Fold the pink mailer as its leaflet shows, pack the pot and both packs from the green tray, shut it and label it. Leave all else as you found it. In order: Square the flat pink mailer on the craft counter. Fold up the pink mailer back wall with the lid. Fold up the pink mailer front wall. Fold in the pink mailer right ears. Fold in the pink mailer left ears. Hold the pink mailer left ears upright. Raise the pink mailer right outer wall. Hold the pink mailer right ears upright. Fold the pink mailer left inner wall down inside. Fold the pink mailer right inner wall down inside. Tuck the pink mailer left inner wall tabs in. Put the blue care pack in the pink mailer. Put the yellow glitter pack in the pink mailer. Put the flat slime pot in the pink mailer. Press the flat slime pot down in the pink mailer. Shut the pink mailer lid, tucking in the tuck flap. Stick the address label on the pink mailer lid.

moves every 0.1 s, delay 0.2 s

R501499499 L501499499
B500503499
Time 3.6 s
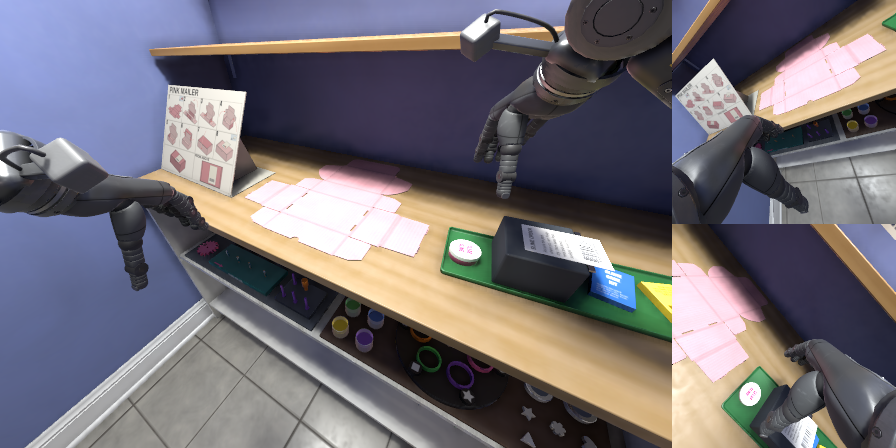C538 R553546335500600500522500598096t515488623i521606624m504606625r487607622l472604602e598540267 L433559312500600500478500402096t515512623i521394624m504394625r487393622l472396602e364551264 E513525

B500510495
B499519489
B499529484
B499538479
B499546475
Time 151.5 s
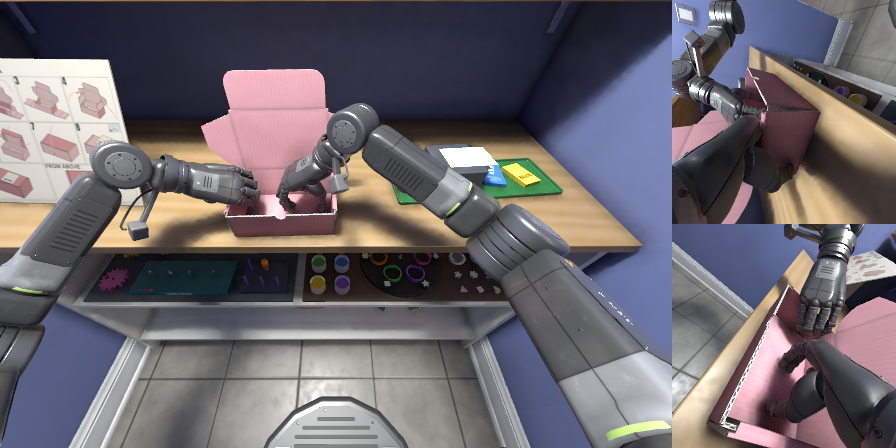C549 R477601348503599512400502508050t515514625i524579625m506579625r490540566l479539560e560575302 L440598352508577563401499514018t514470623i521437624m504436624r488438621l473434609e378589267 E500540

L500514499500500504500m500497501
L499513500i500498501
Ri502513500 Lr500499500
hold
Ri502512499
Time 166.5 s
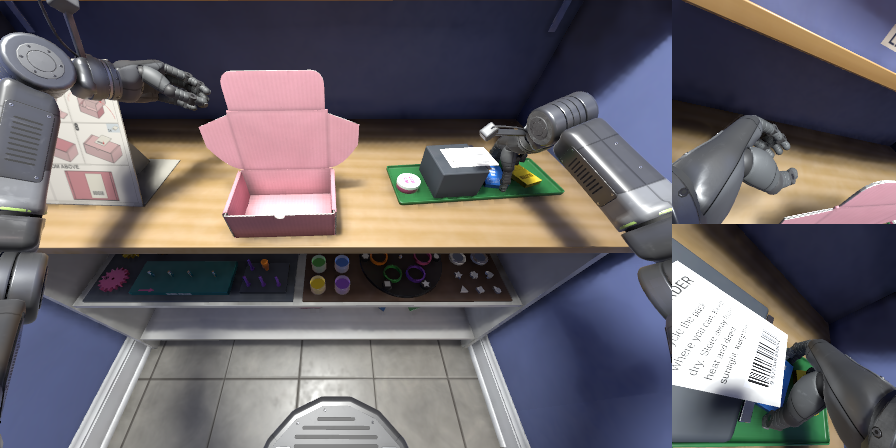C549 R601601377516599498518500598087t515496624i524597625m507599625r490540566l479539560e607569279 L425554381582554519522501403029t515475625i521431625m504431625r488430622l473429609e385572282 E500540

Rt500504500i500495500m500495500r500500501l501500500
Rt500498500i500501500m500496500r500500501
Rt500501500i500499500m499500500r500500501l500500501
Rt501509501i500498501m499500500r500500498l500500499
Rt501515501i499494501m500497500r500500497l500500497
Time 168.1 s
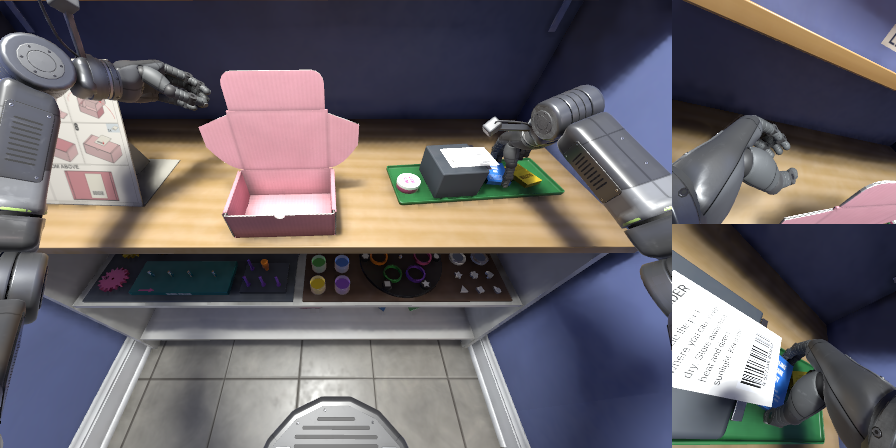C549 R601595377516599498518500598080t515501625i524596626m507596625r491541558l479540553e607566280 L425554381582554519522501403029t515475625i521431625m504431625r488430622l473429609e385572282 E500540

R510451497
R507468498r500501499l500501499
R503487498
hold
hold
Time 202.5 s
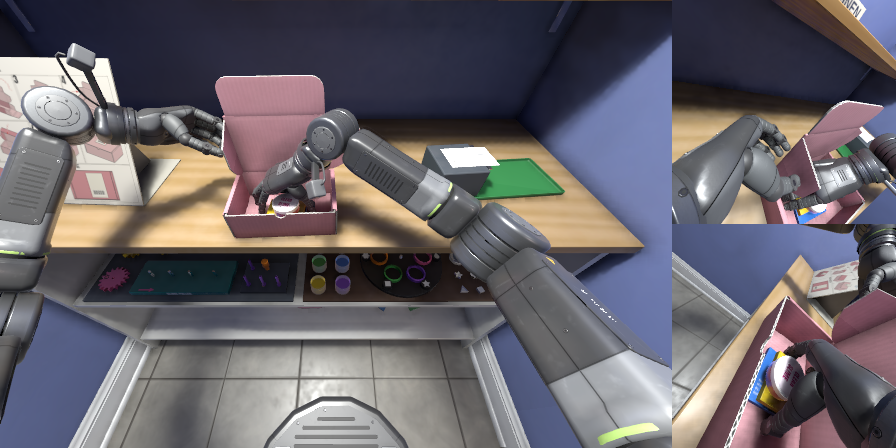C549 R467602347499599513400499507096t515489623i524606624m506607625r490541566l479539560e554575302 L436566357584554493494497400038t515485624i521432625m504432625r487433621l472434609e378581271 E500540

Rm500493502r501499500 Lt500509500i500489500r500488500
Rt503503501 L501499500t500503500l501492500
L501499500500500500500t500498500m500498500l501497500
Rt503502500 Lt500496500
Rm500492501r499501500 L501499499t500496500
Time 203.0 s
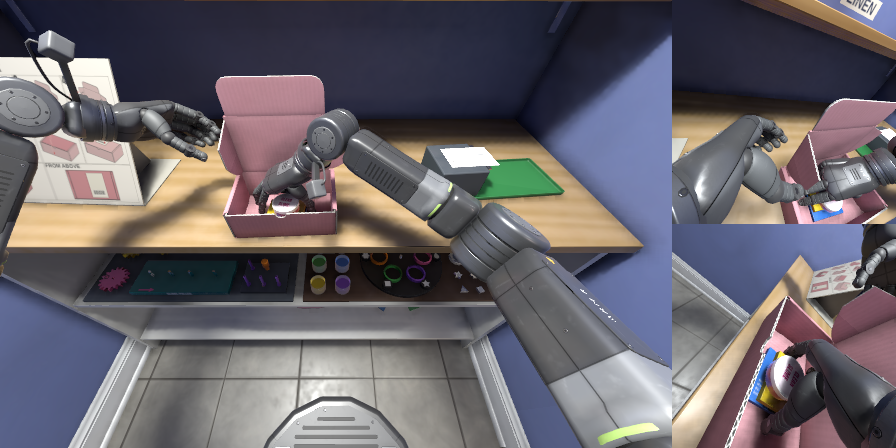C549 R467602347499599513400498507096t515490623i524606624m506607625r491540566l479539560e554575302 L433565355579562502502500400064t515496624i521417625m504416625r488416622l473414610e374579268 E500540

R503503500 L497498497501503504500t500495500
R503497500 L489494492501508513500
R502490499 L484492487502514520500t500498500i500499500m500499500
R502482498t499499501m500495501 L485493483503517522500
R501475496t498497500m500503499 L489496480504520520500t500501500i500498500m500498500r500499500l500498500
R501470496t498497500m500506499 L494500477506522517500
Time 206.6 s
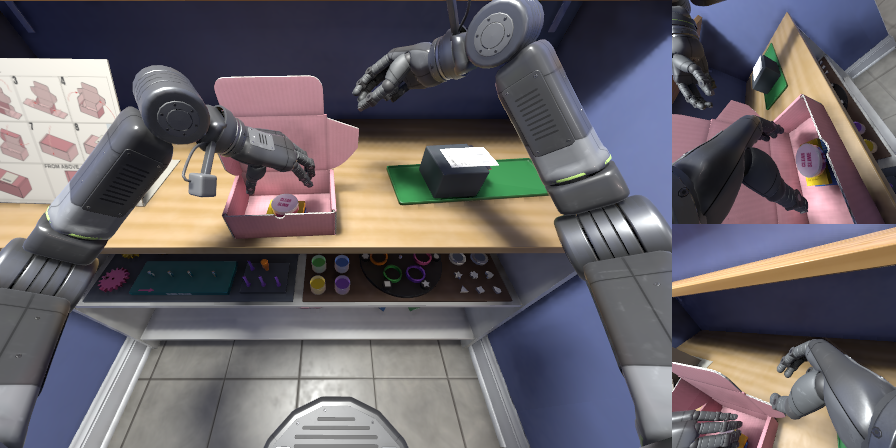C549 R507551374421562503504501600031t515524625i523570625m506570626r490540566l479539560e583568296 L467583344491594533403500475096t515512623i521395624m504394625r487393622l472395602e394578287 E500540

L500501500
R500498499501501500500
hold
hold
hold
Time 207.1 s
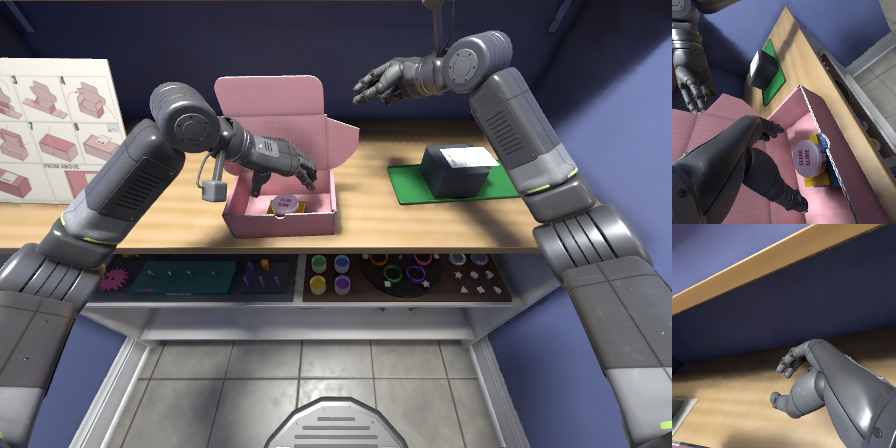C549 R507554383417554514518501598029t515525625i523569625m506569626r490540566l479539560e581570297 L467587347491594533403500475096t515512623i521394624m504394625r487393622l472395602e394579287 E500540

hold
hold
R499499498 L500498498
hold
hold
hold
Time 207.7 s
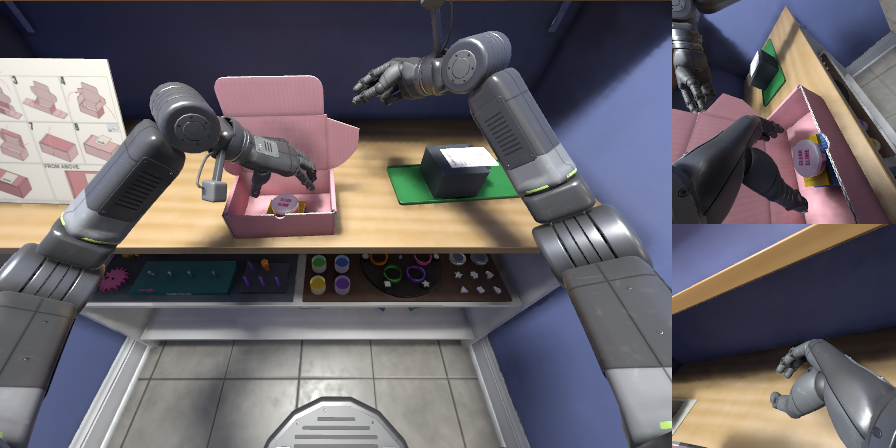C549 R507554383417554514518501598029t515525625i523569625m506569626r490540566l479539560e581571297 L467587347491594533403500475096t515512623i521394624m504394625r487393622l472395602e394579287 E500540

hold
Rt500499500i500501501
Rt500493501i500508502m500504501r500499502
Rt499481502i499521502m500515502r500498517l501498510
Rt500474501i498527500m499522502r498518545l500505533
Rt500473498i498525497m498526500r497556552l496534547
Rt500480496i498516497m498519499r498562536l491562533
Rt500489497i499509497m499515497r500548510l492556510
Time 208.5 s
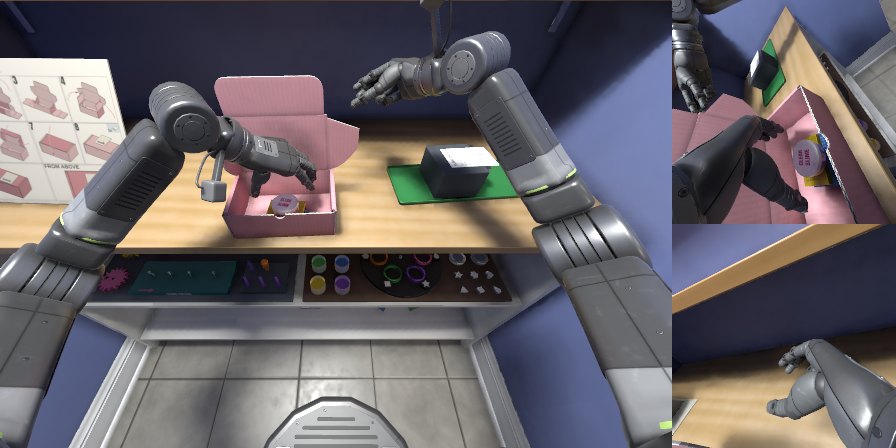C549 R507554383417554514518501598072t515503627i522593627m506587628r489545600l479538583e581571297 L467587347491594533403500475096t515512623i521394624m504394625r487393622l472395602e394579287 E500540

Ri500504499r500520499l498531495
Rm500505499r500509498l501510495
Rl500507496
hold
hold
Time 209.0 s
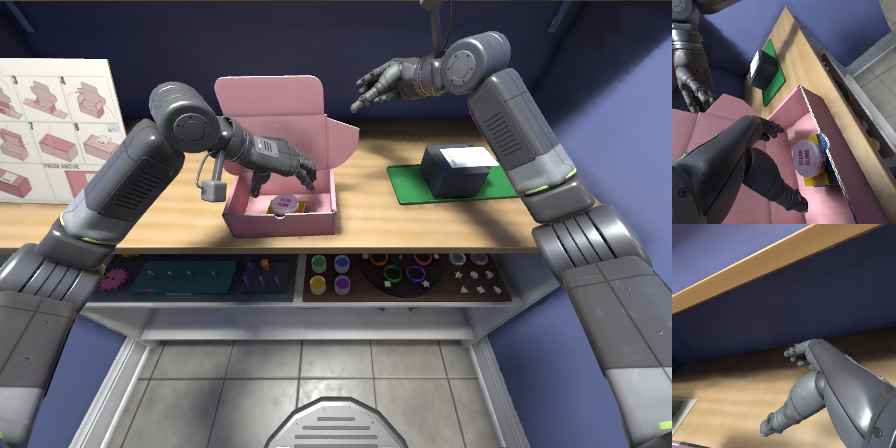C549 R507554383417554514518501598096t515488623i521606624m504606625r487606622l473600605e581571297 L467587347491594533403500475096t515512623i521394624m504394625r487393622l472395602e394579287 E500540

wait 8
R500502497t500504501i500499500m500499500r500499500l500499500 L500506499
R499506496501500500500t500507501i500494501m500493500r500493500l500497501 L500513499
R499509495501499500500t500509501i500492501m500489500r500490500l500496502 L500517499500499500500
R498509495502499500500t500507501i500491501m500488500r500493500l499497502 L500517499
R499508494t500506500m500490500r500495500l499497502 L500516498500499500500
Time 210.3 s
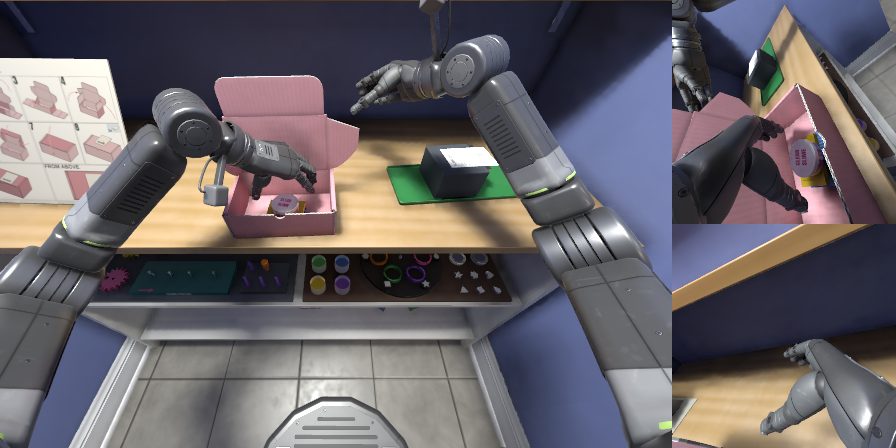C549 R507556382417554514517501598094t515493624i521602625m504602625r488602622l473597606e581573296 L467590347491594533403500474096t515512623i521394624m504394625r487393622l472395602e393581286 E500540

R498509494501499500500t500507500i500493500r500493500l500496502 L500514498500499500500
R498508494501499500500t500510500i500490500m500495500r500488500 L500512499
R498509494502499500500t500506500i500489500m500493500r500488500l500493501e505506496 L500511499
R499509495t500509500i500490500m500490500r500490500 L500509499
R499509495501499500500t500506500i500495500m500494500r500494500l500493500 L500507499
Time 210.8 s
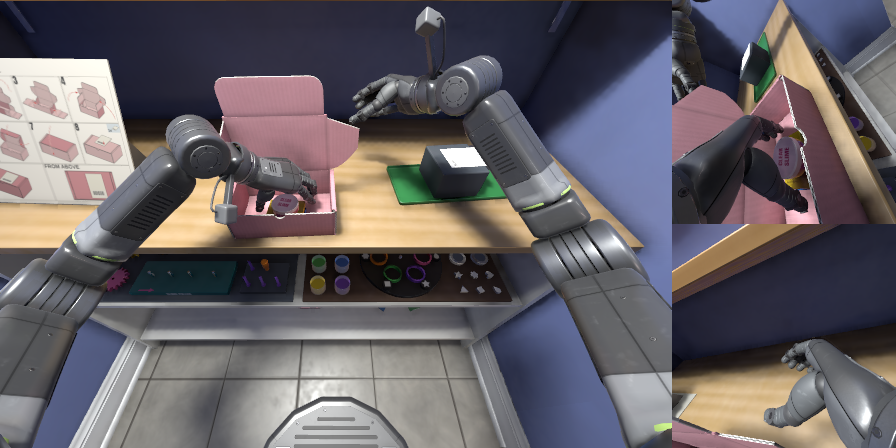C549 R506561380417554514516498599068t515505624i521588626m504589625r488588622l473591609e583577294 L467598346491594533404500473096t515512623i521394624m504394625r487393622l472395602e393585283 E500540

R498508494502499500500t500510500i500495500m500495500r500495500l500495500 L500506499
R499509494t500510500i500493500m500493500r500493500l500493500 L500506499
R499508494t500510500i500489500m500488500r500490500l500489500 L500506499
R499508493502499500500t500501500i500498500m500498500r500494500l500494500 L500505499
R499505487504497501500t501511498i500493499m500496499r500497500l500496500 L500505499
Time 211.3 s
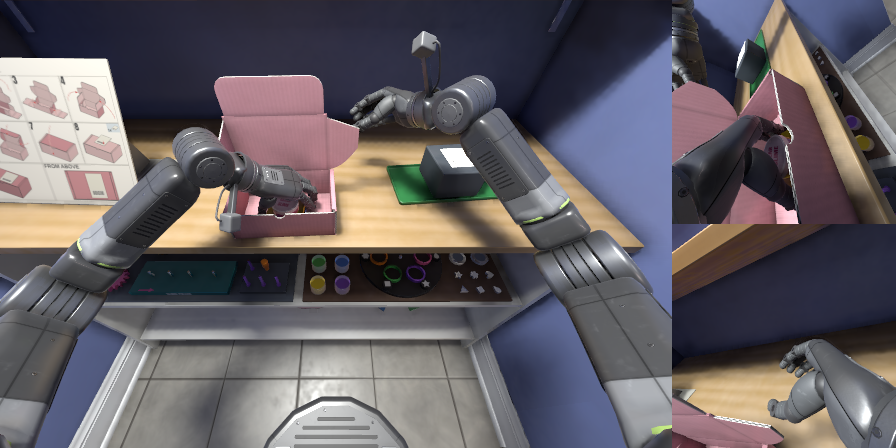C549 R505566378417554515515496599044t515518625i521576626m504577626r488577622l472579609e585580292 L467602346491594533404500473096t515512623i521394624m504394625r487393622l472395602e392587282 E500540

R500503480505495502500t500500499i500501500m499500500r500501500l500501500 Lt501500500
R500501475506494502500t500499500m500499500
R499501473506493503500t499492501i500505500m500503500r500504500l500504500
R493501474506489505500t499490501i500505500m500505500r500505500l500505500 Lt502500500
R487502476504485506500t500492501i500502500m500502500r500502500l500502500 Li502501500
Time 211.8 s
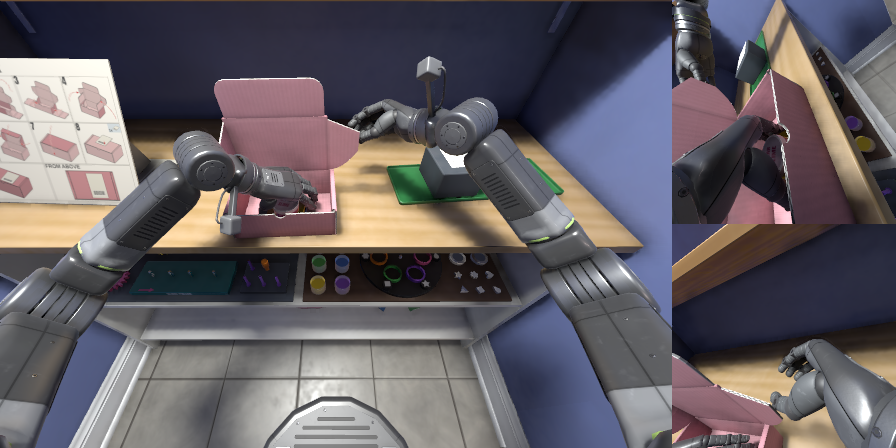C549 R505569369415551513508488599035t515523624i521573626m504573625r488573622l472575609e590586286 L467602347492594534404501473096t514513623i520394624m504394625r487393622l472395602e392587282 E500540

R477504483499478505500t500490500i500503500m500503500r500503500l500504500
R470504490494475504500t501492500i499500500m500499500r499500500l500501500 Lt502499500
R468505495491483505500i500499500r499500500
R470507497490495507500t501500501i500497500m500497500r500497500l500497500 Li503499500
R475509499492504508500t501505500i500495500m500495500r501495500l500495500 Lt502497501
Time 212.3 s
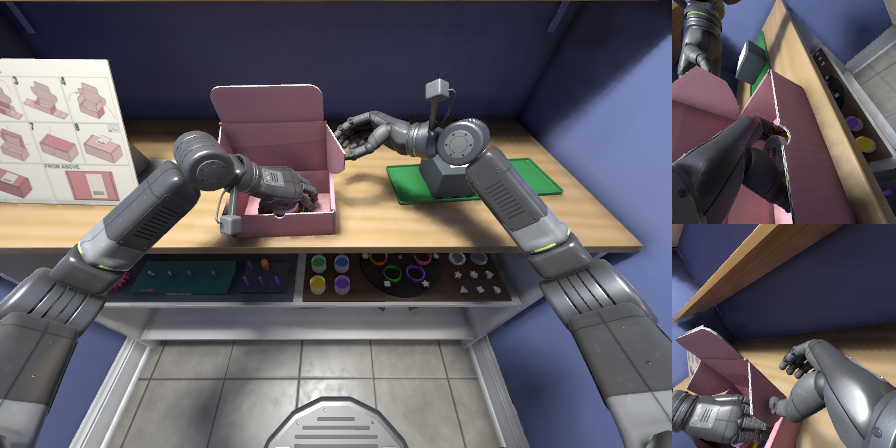C549 R494570360411543484477488597046t514516624i521577625m504577625r487577622l472580609e585588288 L467602347492594534404502473096t515513622i520396625m504394625r487393622l472395602e392587282 E500540

R478509501495507508500t500509500i500495500m500495500r501492500l500493500 Lt502497501i503499500
R484506503498508506500t500504500i500495500m500495500r500495500 Lt502496501
R489504503500508504500t500498500i500493500m500493500r500494500l500493500e497504499 Lt503495501
R493502503500508502500t500497500m500495500r500495500 Lt502496501
R494501503500508502500i500493500m500493500r500493500l501493500
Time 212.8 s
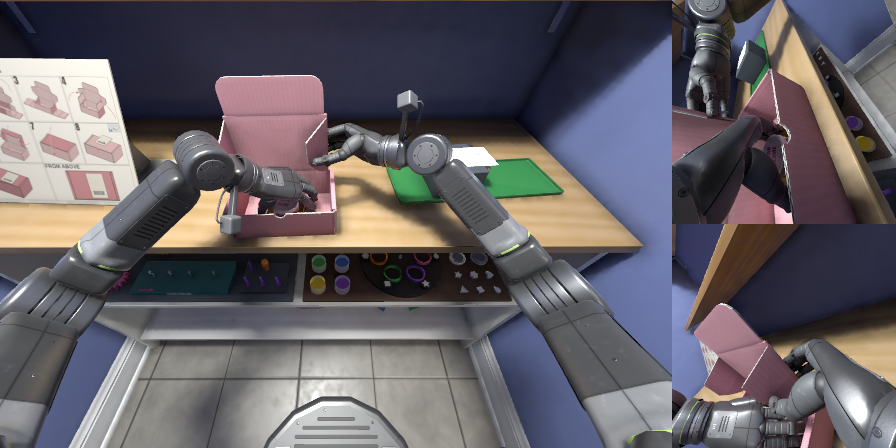C549 R484574361405530487485496599036t515519625i521570626m504570625r488570622l472572609e580593288 L467602347492594534404501473096t515512623i521394624m504394625r487393622l472395602e392587282 E500540

R496500503i500494500m500495500l501495500
R497499502500503501500i500494500m500495500r500495500l500495500
R498498502i500494500m500495500r500495500l500495500
R498499501500501500500i500494500m500495500r500495500l500495500 Li502502501
R499500501i500499500m500495500r500495500l500495500
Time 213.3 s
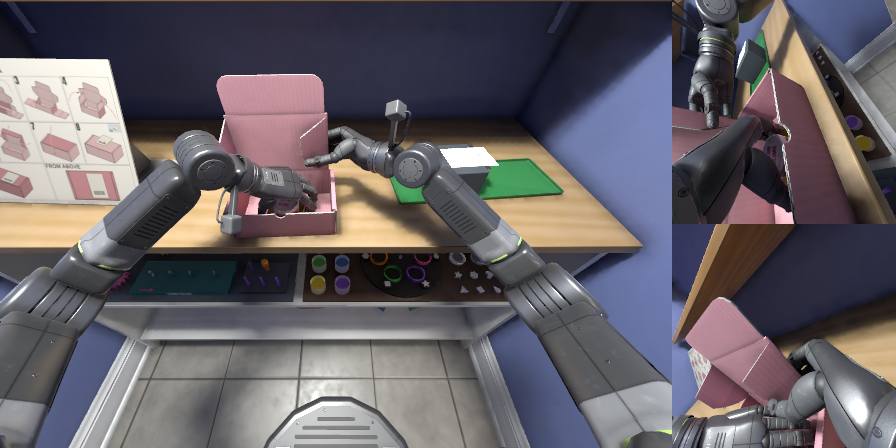C549 R481575363404527496494496600031t515515624i521561626m504561625r488561622l472563609e579595288 L467602347491594533404501473096t515511623i521393624m504394625r487393622l472395602e392587282 E500540

R499502500m500494500r500495500l500495500
R500502499t501510499i500495498m500499499r500494500l500494500
Rt501521497i500489497m500497498r500498499 Li502502501
Rt502530493i499484494m500495496r501496498
Rt502526493i499485494m500494497r501493497l501498500
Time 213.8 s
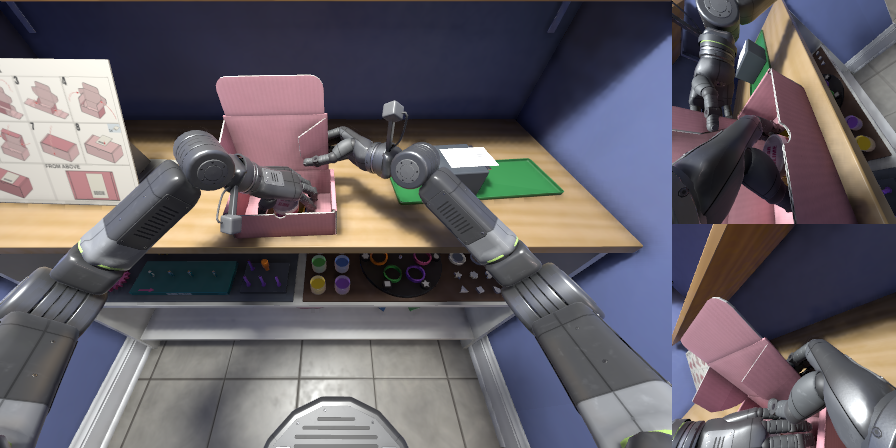C549 R481575363404527496495495600023t515518624i521557625m504556626r487555622l472555609e578595288 L467602347492594534404501473096t515511623i521393624m504394625r487393622l472395602e392587282 E500540

Rt501518494i499484494m501492498r501493497l500498500 Li502503501
Rt501518494i499482493m501492498l501495499 Lt502497500
Rt501519493i496482493m501491497r501494497l500498499 L501502498
Rt501521492l501498499 L501493493
Rt502523492i498482492m500491497 L501481488t502497501
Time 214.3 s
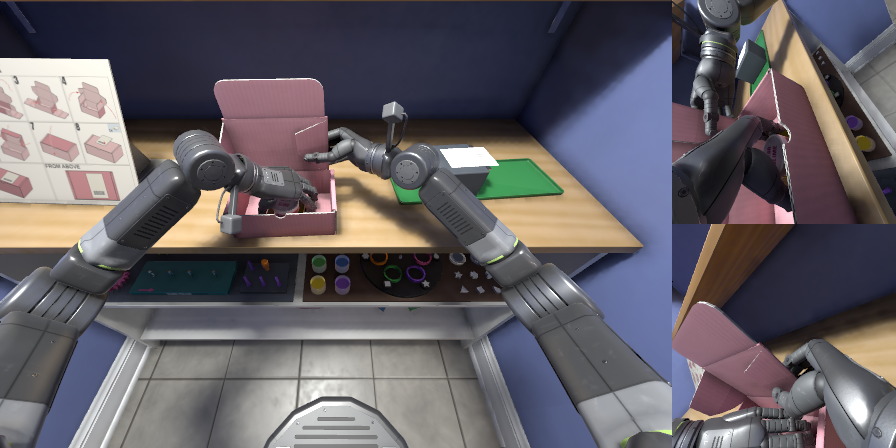C549 R481576363404527496495495600004t516531623i522549625m505551624r488552621l472552609e578595288 L467602347492594534404501473096t515511623i521393624m504394625r487393622l472395602e392587282 E500540

Rl501500500 L500464484t500500501
L498454482t499503501i499499500
Rr500498499l499500500 L492448481t498503500i498498499
L488448481499498500500t499500500i498501500m500503500r500504500l500503502
L489449484498492497500
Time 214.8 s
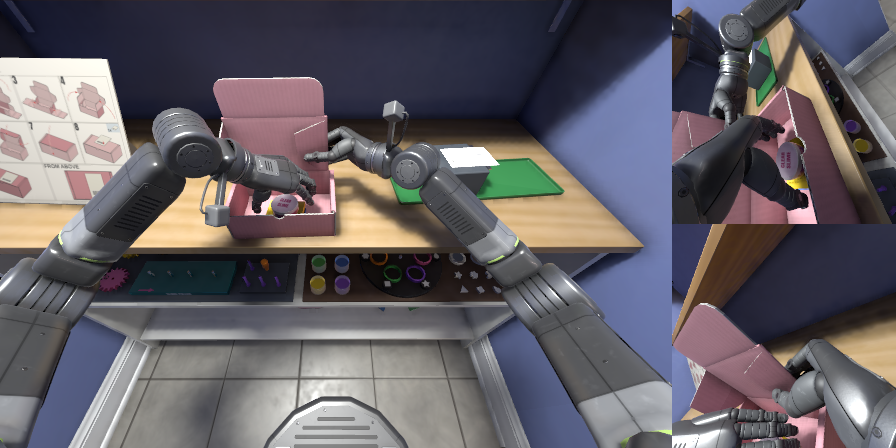C549 R481575363404527496495495600003t515530623i521548625m505549625r488550620l474551609e578595287 L466588340491594533404500473096t516510623i523395625m504394625r487393622l472395602e391579284 E500540

L494450488497484493500t500494501i500507501l500502501
L499451492496477490500i500506501m500505500r500504500l500504502
L504451494495473488500t499494501i500503501m500501500r500507500l500505503
L506454495495472487500t500485502i500506501m500504500r500507500
L507454495494471487500t500495500i500506500m500504500r500502500l500503502
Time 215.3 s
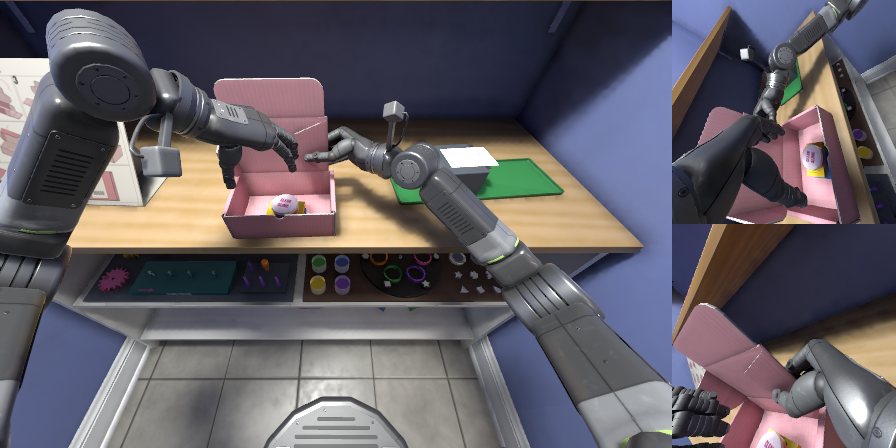C549 R481575363404527496495496600003t515530623i521548625m505549625r488550620l472551609e578595288 L463562334494596527414508450090t516505624i521402625m504399625r487399622l473401605e391567289 E500540

L507456495494472487500t500498499i500510499m500510500r500504500e509463509
R500500498501500500500m500492495r500499500 L507457500495471487500t500499499i500508499m500512500r500507500l500505502e505454504
R500500497506499500500 L509464518494471489500i500503500m500511500r500511500l500505502e512458506
R500501495510498500500 L511472537494471490500t500493500i500506500m500505500r500511500l499505501
R501502495512497501500 L513478549493471490500t500495500m500505500r500504500l500505500
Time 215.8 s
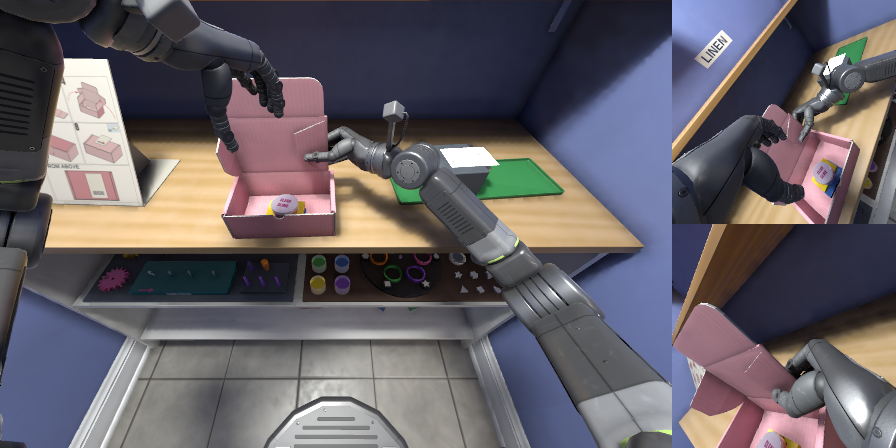C549 R481575363404527497495494600003t515530623i521548625m504549625r488550620l472551609e579595287 L466540333505598517453517413070t515497624i521413625m504411625r487409622l473409608e397547294 E500540

R501502495512497501500 L512484551494473491500t500496500m500505500r500505500
R501502495512497501500 L507498545496482494500t500496500i500503500l500503500
R501502494511497501500t500524491i497481491m502491495 L502510537499491497500t500496500
R500502496507498500500 L500511521500497499500t500495500i500503500
Lt500488499i500507499m500504499
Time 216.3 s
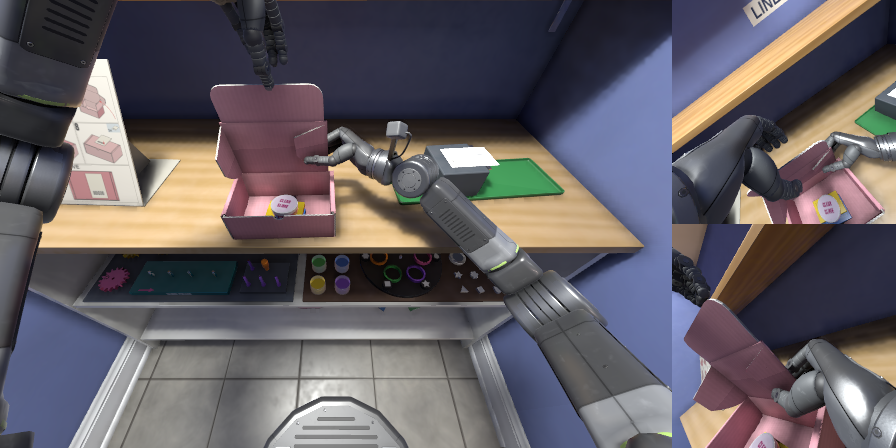C549 R481575361403526497490474596003t516531623i521549625m503548624r488549620l472551609e580598285 L472533356514599509495510401057t515490624i521419625m504418625r487418622l473415609e411540299 E500540

Lt500498500i500501500m500501500
R500502498 Lt500501500i500498500
Lt500505500
L500499504m500499500
L499498511t500501500
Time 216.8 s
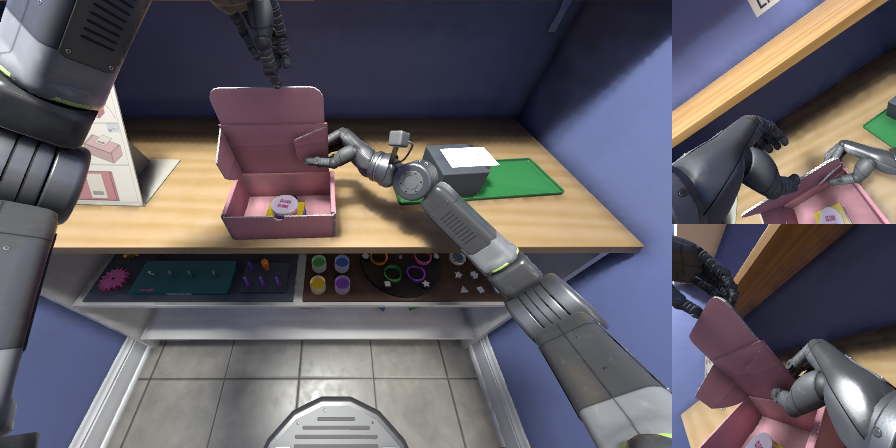C549 R481575360403526497489470595003t517530624i522549625m505548624r488549620l472551609e580598285 L472535359514599510496510401050t515486624i521421625m504420625r487419622l473416609e411540299 E500540

R500503498 L500504514500501500500
Rt498524491 L500514511500502500500t499498500
R499504498 L500519501500502500500t499497500
L500521489501501500500
L501522481t498496501
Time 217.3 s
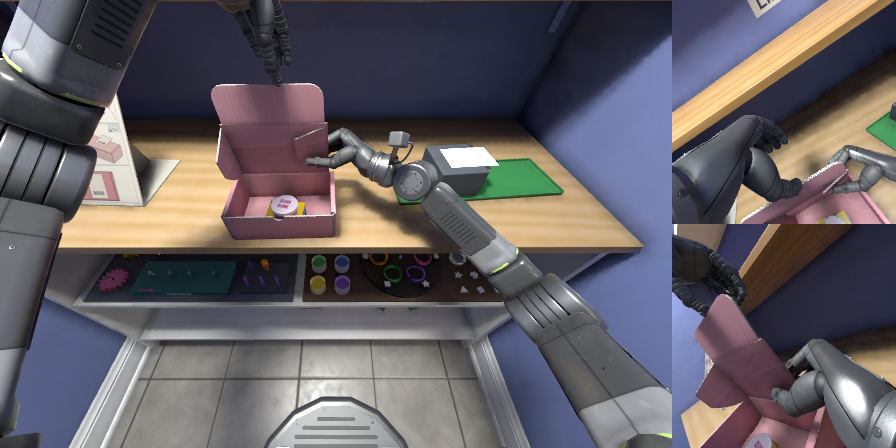C549 R481576361403526498489470595003t517531624i522549625m505548624r488549620l472551609e580598285 L472535364515598510495510401056t516490624i521420625m504419625r487419622l473416609e413541301 E500540

L501522478502500501500t497496501
Ri497485493 L501525477504500501500t497495501
Rt502527491i498488494l501499500 L501529473505500501500t497493501e477522492
Rt504528490i498491495l501497499 L500535474505500500500t497491500
Rt507530489i499495497m500492495r501495498 L500539480506500500500t497494500i500501500r500501500
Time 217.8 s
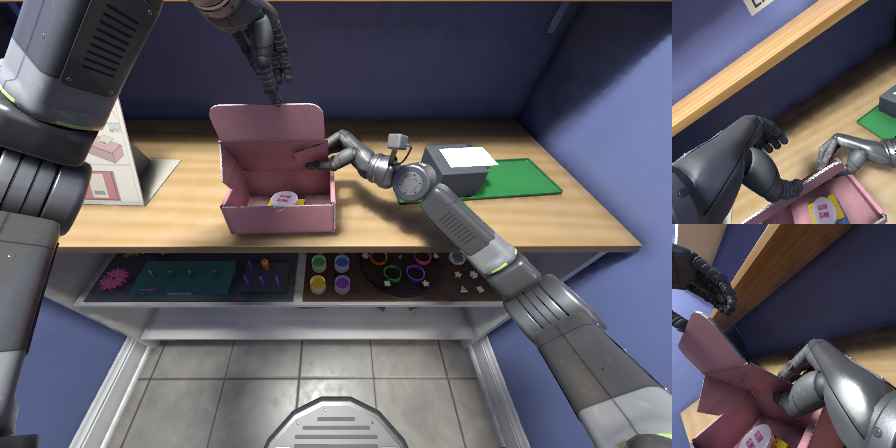C549 R481577361404527498489469594004t511527624i521543623m505548624r487552621l472554610e580598285 L472541353515598512494513401058t516492624i521420625m504419625r487419622l473416609e405548299 E500540

Rt510530490i500499500m500493496l501493498 L499541492504498501500t498493500m500501500r500505500l500506500
Rt513530490m500492495r501493497 L499541504500495501500t499480500i500506500m500503500r500506500
Rt513528490i499495497m500490494 L499532511501495500500t501470499i500510499m500505499l500505500
R498500495t511525491i497488494m500489493r501494497 L500520510506497500500t503462497i500513498m500507499
Rt508523492i496483492m502488493l500499500 L499512507509499500500t503474498i500507499m500503499r500503499
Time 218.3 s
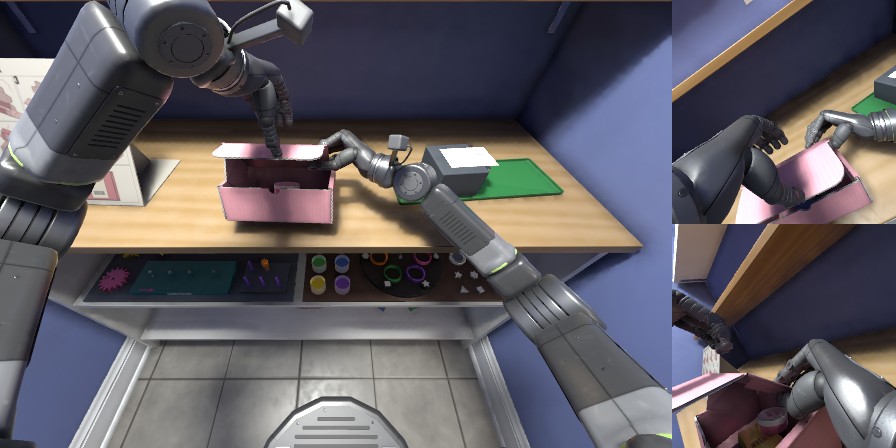C549 R481576361404526498490468594003t511531623i522547625m504550625r488552621l472552609e580598285 L472558347514598514498514401062t513499624i521423625m504421625r487424622l473422609e400558296 E500540

L499511506509500500500t503470496i499510498m500504499r500505499
Rr500498499 L499510506508501500500t502478496i499507499
L499508506508502499500t501485496i500511498m500509499l500506500
L499506507507502499500t499494499i500509499m500508500r500501500l500511500
L499506507507502499500t499499500i500507500l500511500
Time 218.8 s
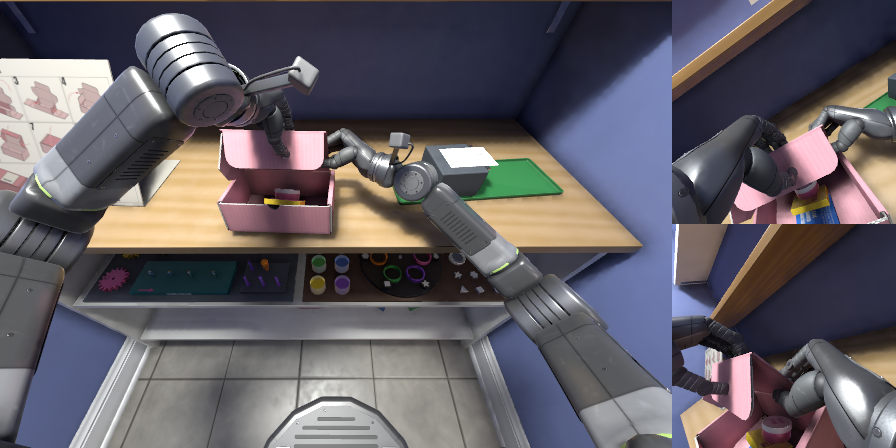C549 R481576361403526498490469595003t514530624i522548625m503549624r488550620l473550609e580598285 L471563351515595527498527404027t516472623i520433624m504427624r487428621l473423609e397563294 E500540

L499505505505501500500t499496500i500505500m500504501r500501500l500508500
L499503502503500500500t499493499i500504500m500504500l500505500
Lt499490498i500504499m500504500r500501500l500504500
Lt499489498i500505499m500504500l500503500
L499500499498500500500t500495499i500502499m500501500l500501500
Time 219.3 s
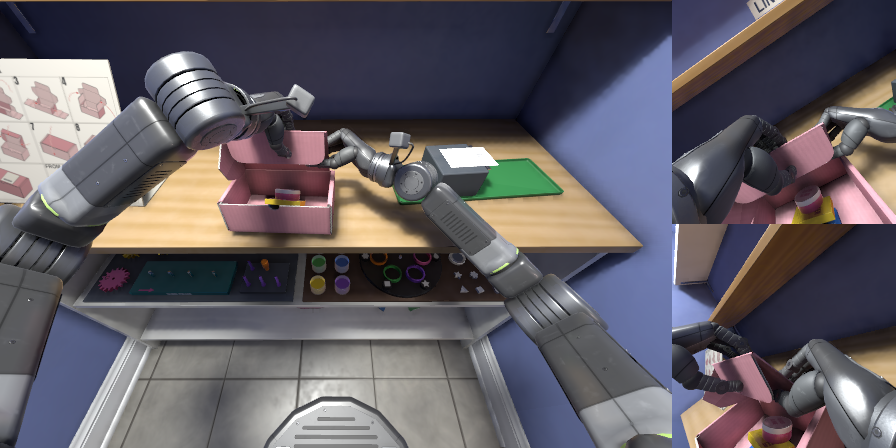C549 R481576361403526498490469595003t514530624i522548625m503549624r488549620l473550609e580598285 L471565354516593534496535407018t516471623i521440624m504437624r487429621l473436609e396566292 E500540

L499496498494499500500t500499500i500501500m500499500r500501500l500499500
Rt507525491l500499500 L500493497492498501500t500501500i500501500m500498500r500499500l500498500
L500491495491498501500t500499500i500502500m500499500r500501500l500499500
L500487493489498501500t500498499i500502499m500499500r500499500l500499500
Rt506524492i497485493 L500483492486498500500r500501500e513478509
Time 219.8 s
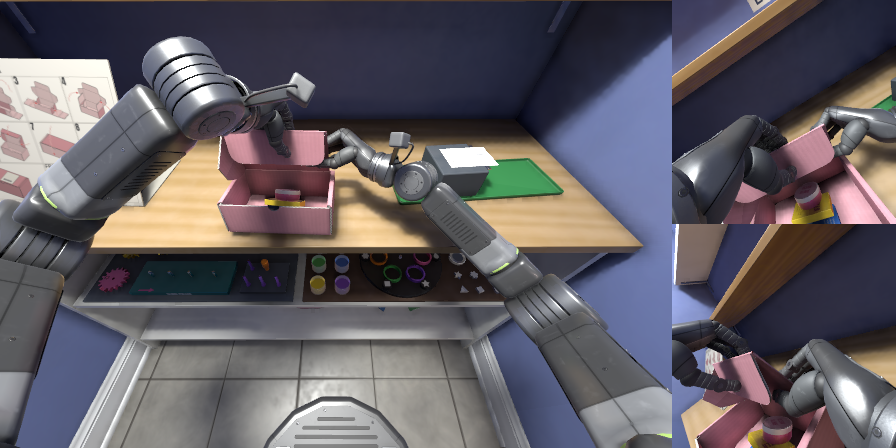C549 R481576360403526498489469595003t514530624i522548625m503548624r488549620l473550609e580598285 L471564353515595527498527404021t515474624i521439625m504437624r487430621l473437609e398563294 E500540

R499502498499499499500t503512497i498493497m501495498r500499500 L502482493489500500500t500502499i500497499m500495500r500494500l500494500
R502501496497499498500t500501500i500501500m500501500r500501500 L503484494496502500500t500506500i500490500m500490500r500493500l500491500
R504500494496500497500t500499500i501502501l500501500 L504487496501502500500m500492500l500491500
R505498493496500497500t500501499i501501500 L505487497504502500500t500507501i500491501m500494501r500496500l500492500
R506496493496499498500t500500499i500501500m500500499r500501500l500502500 L506487497504503500500t500507501i500494501m500496501r500496500l500492500
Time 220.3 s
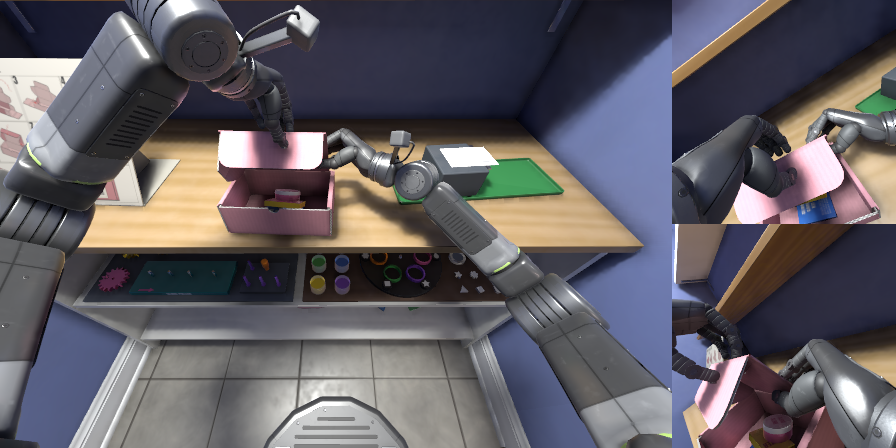C549 R482576359404527496488472595006t515528625i521548625m503549624r488550620l473549609e581597284 L472556349514598512498513401032t515478623i521432624m504429624r487424621l473430610e402555297 E500540

R506495493497499498500i500501500m500501499r500502500l500503500 L505487496504503500500t500504501i500495501m500496501
R508494493498498497500t500495500i500510501m499511500r500509500l499510500 L506487498503502500500t500506500i500494500m500494500r500495500l500494500
R511492494500496495500t500494500i500514501m500513501r500511501l499513501 L508487501t499500500i500497500m500497500r500498501
R514491496501495494500t501496500i499515501m501514501r500510501l500510500 L510488504t500504500i500495500m500495500r500496500l500496500
R515492497501495493500t501497500i499510500r500508501l499509500 L510489505t500504500i500495500m500495500r500496500l500495500
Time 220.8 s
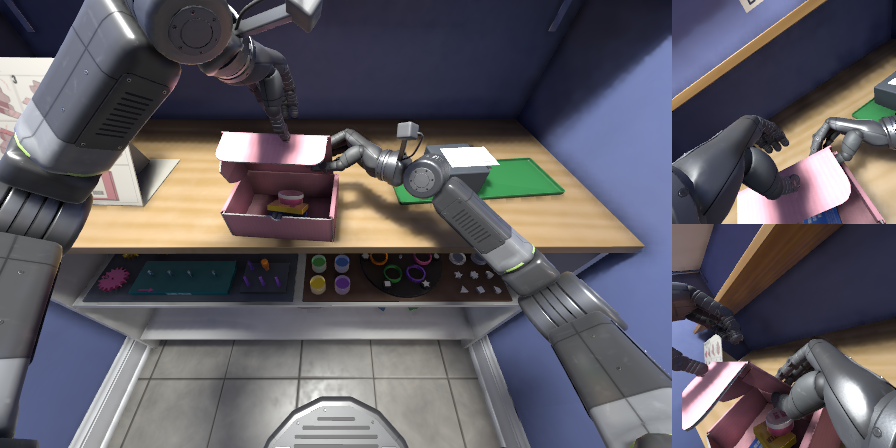C549 R485575356406532492484478596017t514523624i522554626m503556624r488556620l473556609e586594284 L475550349515597517494518402049t515486624i521422625m504422625r487418621l473419610e405552298 E500540

R516495497498497492500t501497500i499506499m501505500r500507501l500508500 L507491503i500495500r500498500
R519497498494500490500t501496500i500505499m500504500r500507501l500507500
R519500498491502489500t500495500i500506500m500506500r500507500l500508500
R520501499490503488500t500497500i500507500m500507500r500507500l500506500 L500499499
R516504501492500488500t500494500i500507500m500507500r500507500l500508500
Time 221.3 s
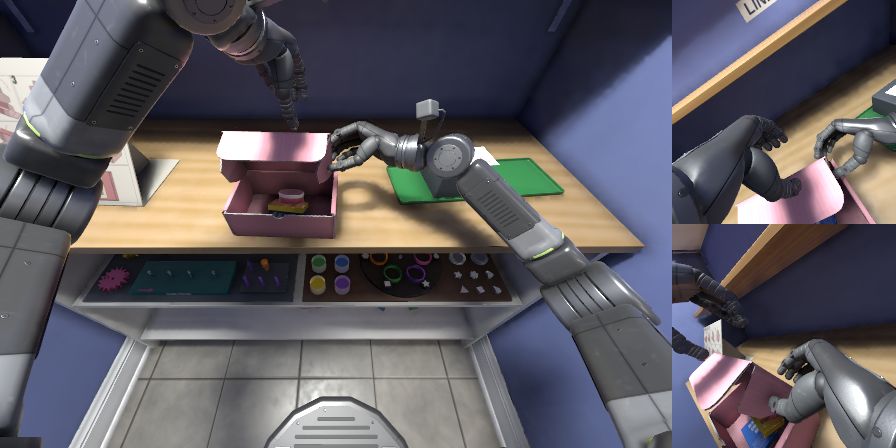C549 R494573355412545486477485596036t515517624i521569625m504569625r488569622l472570609e592586285 L478546350515597517494518402058t515490624i521416625m504416625r487415622l473413610e408549299 E500540

R510506504494495489500i500506500m500506500r500506500l500507500
R500512507496487491500t500493500i500506500m500506500r500506500l500507500
R491516510498478494500t500494500i500505500m500505500r500505500l500507500
R485519510499473496500t500493500i500506500m500506500r500506500
R483519509500472496500t500490500i500510500m500509500r500510500l500508499
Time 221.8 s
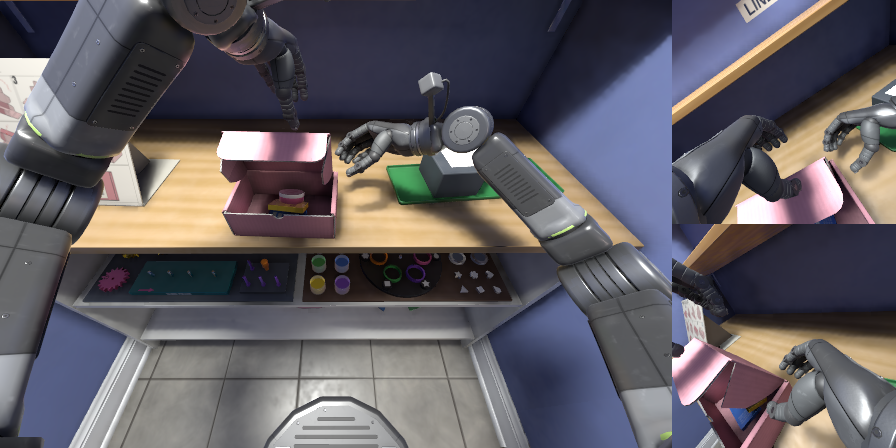C549 R499578357424558472466501594054t515509624i521579625m504579625r488579621l472582610e587580291 L479546351515597517494518402059t515490624i521416625m504416625r487415622l473413610e408549299 E500540

R487515505501479497500t500486500i500514500m500514500r500514500l500510497
R494506501501490499500t500484499i500516500m500516501r500517500l500513495
Ri500516499m500517500r500516500
Rm500512500r500509500
Ri500505499r500506500l499507497
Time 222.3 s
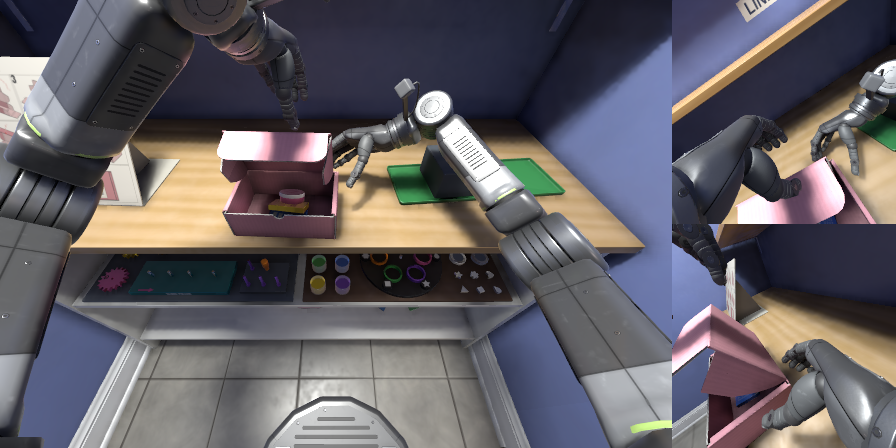C549 R494585359440561448436503577092t515490624i521598626m504597626r488598622l473595607e572576298 L479546350515597517494518402059t515490624i521416625m504416625r487415622l473413610e408549299 E500540

Rl499506497
hold
Rl500502499 L499500499
hold
hold
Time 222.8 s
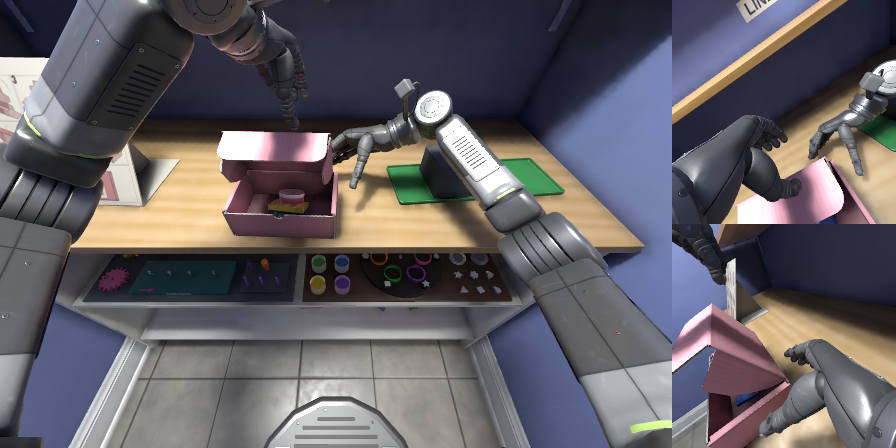C549 R494585359440561448436503577096t515488623i521606624m504606625r488607622l472604602e572576298 L479546350515597517494518402059t515490624i521416625m504416625r487415622l473413610e408549299 E500540

R499500498t500502501i500499501m500498500r500498500l500499501 L500500498
R495506494501501499500 L501506493500502500500
R491511489501501498500t500504501i500498501m500498500r500498500l500498501 L502513488500504500500
R491510488501498497500i500496501r500497500l500498501 L503517485500505500500
R494505491502495497500t500510502i500492502m500497500 L503517486501505500500
